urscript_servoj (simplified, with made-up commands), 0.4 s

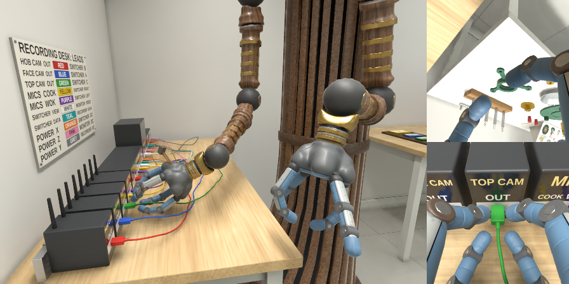R joints -78 1 48 75 -68 -56 -134, 675 -137 59, 78 -42 -45, -62 -46 -64, 34, tips 0 -27 178, 27 0 179, 0 27 179, -27 0 179. L joints 3 -19 11 120 9 -77 -43, 501 336 130, 43 0 -90, -78 50 -37, 33, tips 0 26 163, 146 0 158, 0 -26 163, -146 0 158. Torso joints 601. Base. Camera 924 606 436, -57 -78 -25, -80 60 -3
right: servoj([-1.3681, 0.0098, 0.8370, 1.3112, -1.1805, -0.9781, -2.3458])
right: rq_move(210)
right: set_thumb([0.000, -0.027, 0.178])
right: set_index([0.027, 0.000, 0.179])
right: set_middle([0.000, 0.027, 0.179])
right: set_ring([-0.027, 0.000, 0.179])
left: servoj([0.0465, -0.3235, 0.1954, 2.0964, 0.1610, -1.3442, -0.7493])
left: rq_move(212)
left: set_thumb([0.000, 0.026, 0.163])
left: set_index([0.146, 0.000, 0.158])
left: set_middle([0.000, -0.026, 0.163])
left: set_ring([-0.146, 0.000, 0.158])
set_torso([0.601])
set_base([0.000, 0.000, 0.0000])

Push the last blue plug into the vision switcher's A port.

right: servoj([-1.3768, -0.0019, 0.8262, 1.3313, -1.1568, -0.9995, -2.3547])
right: set_index([0.028, 0.000, 0.179])
right: set_middle([-0.001, 0.027, 0.179])
right: set_ring([-0.027, 0.001, 0.179])
left: set_index([0.146, 0.000, 0.157])
left: set_middle([0.000, -0.026, 0.162])
set_base([0.000, 0.000, 0.0001])
